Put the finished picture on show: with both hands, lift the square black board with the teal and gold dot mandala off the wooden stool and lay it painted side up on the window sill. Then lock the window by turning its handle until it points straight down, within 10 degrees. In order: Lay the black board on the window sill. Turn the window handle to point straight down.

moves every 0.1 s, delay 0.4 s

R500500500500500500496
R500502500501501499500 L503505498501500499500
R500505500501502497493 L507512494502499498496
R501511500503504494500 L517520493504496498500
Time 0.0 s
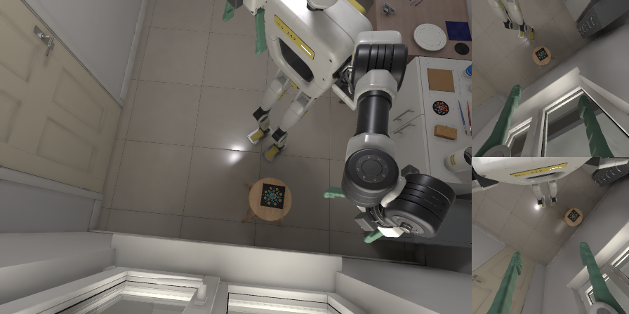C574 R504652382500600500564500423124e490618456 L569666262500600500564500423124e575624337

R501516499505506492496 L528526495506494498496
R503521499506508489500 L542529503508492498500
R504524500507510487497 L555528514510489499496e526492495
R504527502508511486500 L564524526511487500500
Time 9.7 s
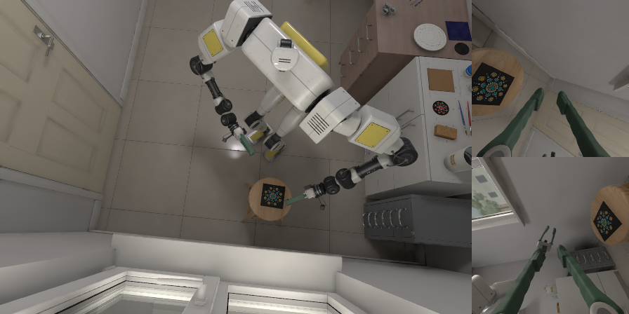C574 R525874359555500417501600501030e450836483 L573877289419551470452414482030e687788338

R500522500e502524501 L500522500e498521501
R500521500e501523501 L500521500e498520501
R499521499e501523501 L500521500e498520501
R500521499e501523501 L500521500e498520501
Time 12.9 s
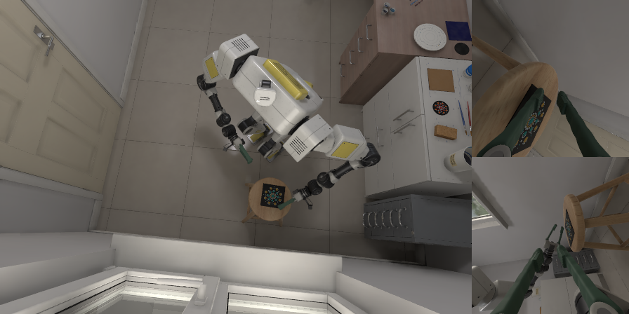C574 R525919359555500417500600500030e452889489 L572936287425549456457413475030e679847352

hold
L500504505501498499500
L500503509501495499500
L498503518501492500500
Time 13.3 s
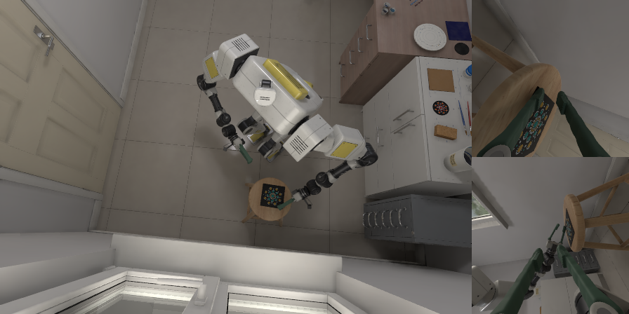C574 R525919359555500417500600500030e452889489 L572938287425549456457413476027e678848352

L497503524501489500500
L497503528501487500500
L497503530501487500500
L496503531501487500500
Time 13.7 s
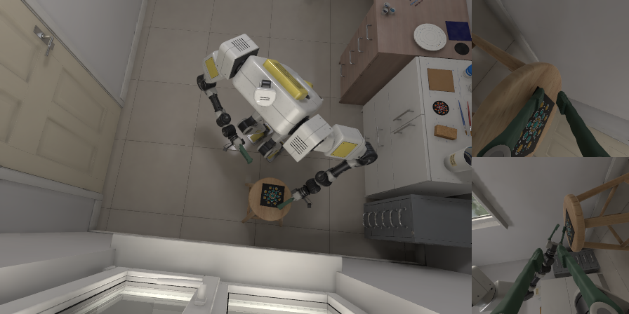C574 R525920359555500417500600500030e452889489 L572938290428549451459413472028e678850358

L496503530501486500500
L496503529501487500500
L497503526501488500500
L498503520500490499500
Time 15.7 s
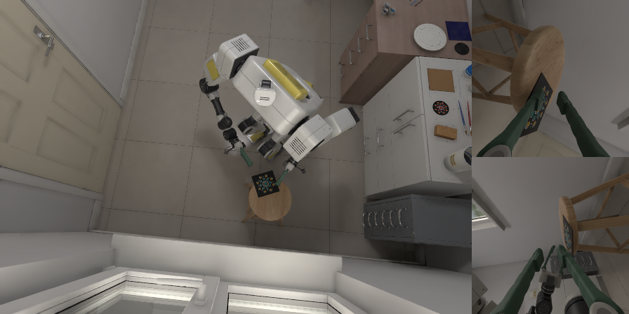C574 R526929355555499416500600500030e457892483 L570934329444536425480407470030e662850411

R501515493500501500500 L500506534491504507500
R502515493 L497513523492504507500
R503515494 L494519511493503506500
R502514494500501501500 L493522503495502504500
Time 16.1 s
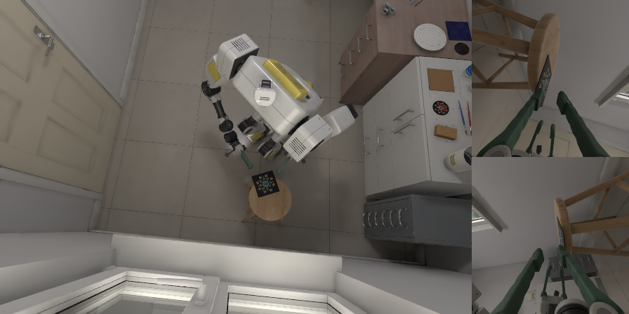C574 R527935352554500416500600500030e460894479 L571933349437517424490402486030e657850416

R501510496 L493519499497501502500
R500507498 L495513498498501501500
R500504499 L498506498
hold
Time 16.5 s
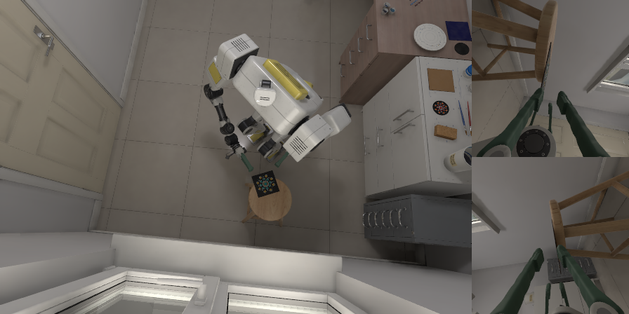C574 R528942349553500415500600500030e464896475 L570939358433503426499400498030e649860416

hold
hold
R502500497 L497501497
R504500493 L493501494
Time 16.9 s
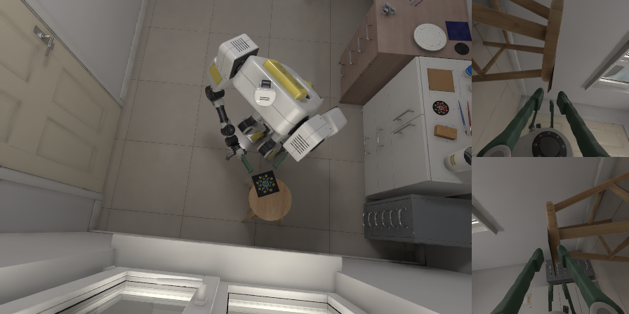C574 R528944348553500415500600500030e466896474 L568944357432500427500400500030e646864415

R508500487 L487500488
R510500484 L484500484
R512499482 L482500482
R511500482501499500500 L482500483
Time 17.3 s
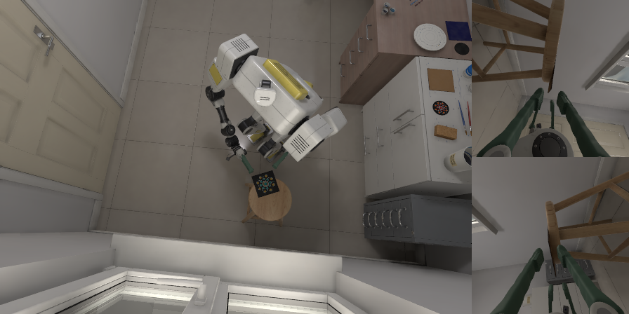C574 R529944347553500415500600500030e466897472 L567944356432500427500400500030e646865414

R509500486 L486500486
R506500491 L491501491
R503500496 L496500496
hold
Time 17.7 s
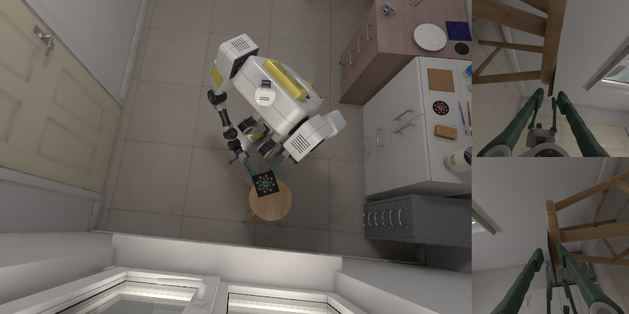C574 R534944339553500415500600500030e470898466 L559944348432500427500400500030e645869411

hold
R500500500500500500470 L500500500500500500470
hold
hold
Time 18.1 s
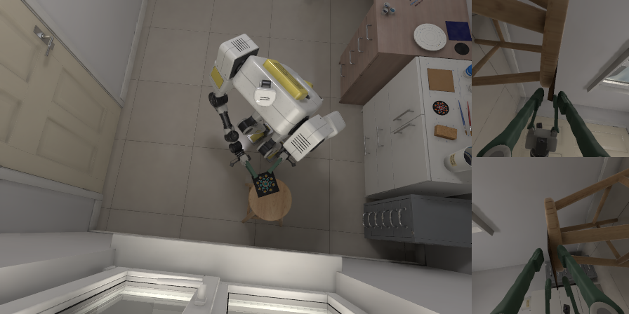C574 R535944337553500416500600501030e471898463 L557944346432500427500400500030e645870410

hold
hold
hold
hold
hold
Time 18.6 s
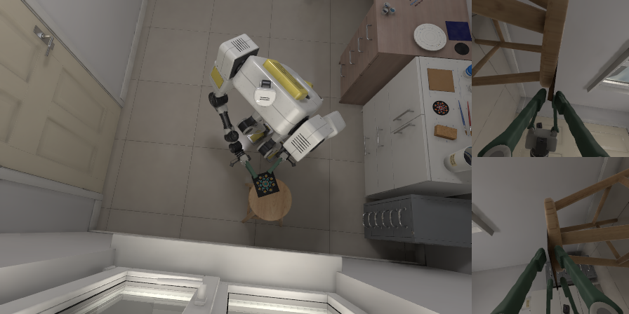C574 R535944337553500415500600501006e471898463 L557944346432500427500400500005e645870410

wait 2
R500497500 L500498500
R499494500 L499495500
R497488498 L498489498
R496483497500501500500 L496484496
R492477494500502500500 L493478492500502500500
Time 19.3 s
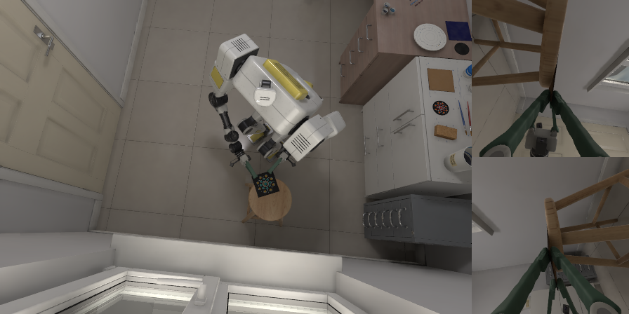C574 R535944337553500415500600500002e471898463 L557944346432500427500400500001e645870410

R489473491500503499500 L490474489500503500500
R485470488499504499500 L486471485500504500500
R482470487499504499500 L483470483500504500500
R482472487500504500500 L484472483499504500500
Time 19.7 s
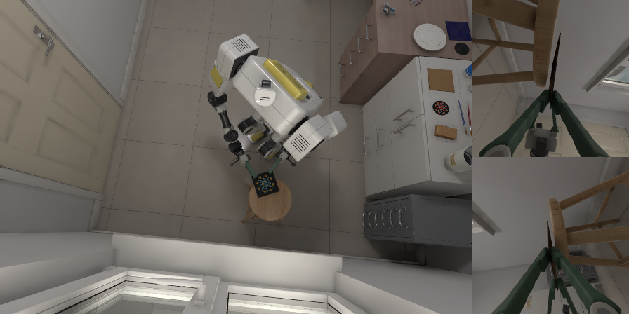C574 R534938336553501415499600501002e468897465 L556938345431500427500400500001e649867409

R485476489500504500500e490496499 L486476485499504500500
R489482492500503500500 L490483489500503500500
R493488495 L494489493500502500500
R496494498 L497494497
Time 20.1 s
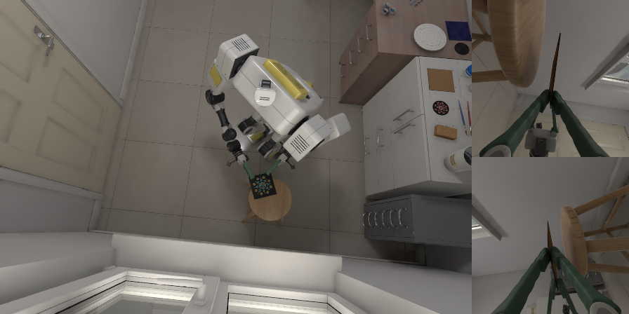C574 R527926331548500412500600500002e464896466 L550926338427501431500400499001e657864402

R498498500500500499500
hold
hold
R493497496500500500500 L494498495
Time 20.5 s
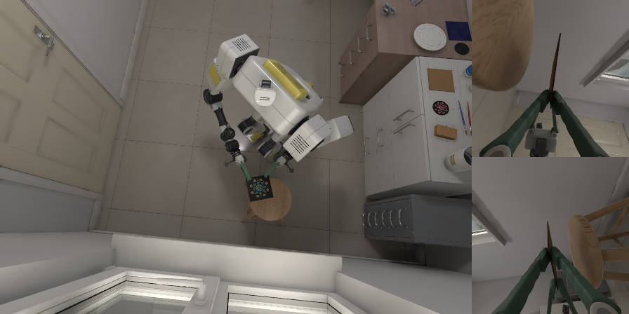C574 R523919328544500410500600500002e462895466 L546919334425501434500400499001e659863399

R486493491500501500500 L487494490500501500500
R475488484500502500500 L476489482500502500500
R467484480500502500500 L468484477500502500500
R459479475500503500500 L460479472500502500500
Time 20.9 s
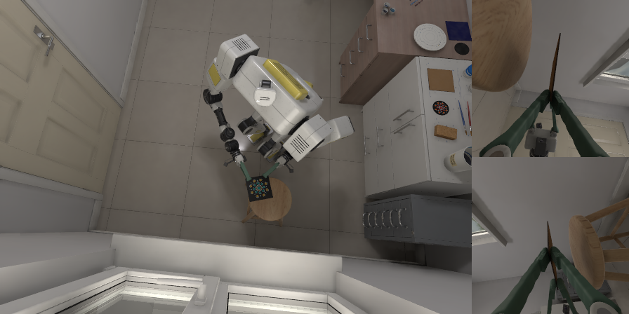C574 R522919327544500410500600500002e462895466 L545919334424500435500400499001e659864398

R456476473501503499500 L457476470500503500500
R455473473501504500500 L456473469500503500500
R456471474500504500500 L457471470500503499500
R457469474500504500500 L458469471499504499500
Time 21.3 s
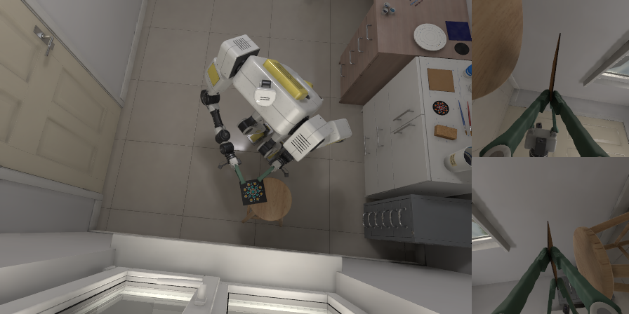C574 R509912319541500409500600500002e456892461 L532912324422500437500400499001e656871392

R458467475500504500500 L460467472499504500500
R459465476501504500500 L461464473500504500500
R460462477500504500500 L462462474500504500500
R462459479500505500500e481480485 L463459475500504500500
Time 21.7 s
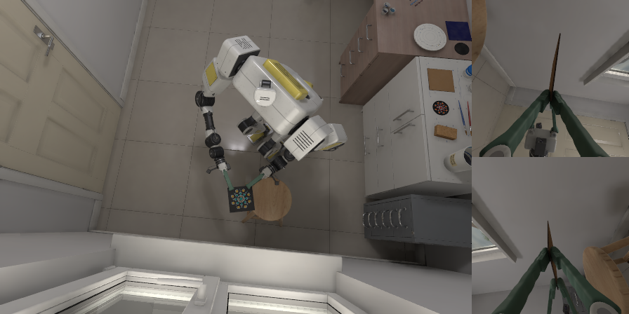C574 R490900307537500407500600500002e449886454 L513900311419500441500400500001e647882381

R464457480500505500500 L465457476500503500500
R466454481500504500500 L468454478500503500500
R468453483500504500500 L470453479500503500500
R470451484501505500500 L472451481500504500500
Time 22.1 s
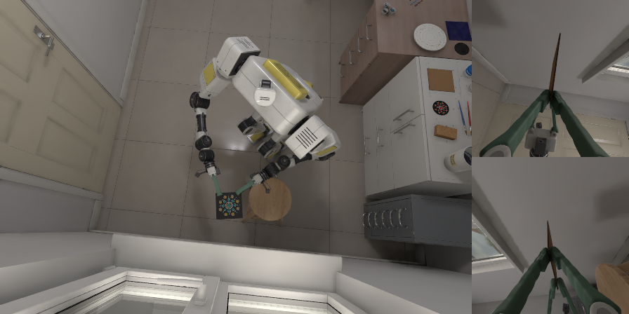C574 R474884297531500405500600500002e441879447 L497884300416500446500400499001e634892367

R473448486501505500500 L474448482499504500500
R475446488500504500500 L476446484499504500500
R477446489500504499500 L478445486500503500500
R479445491500503499500 L481444488500503500500
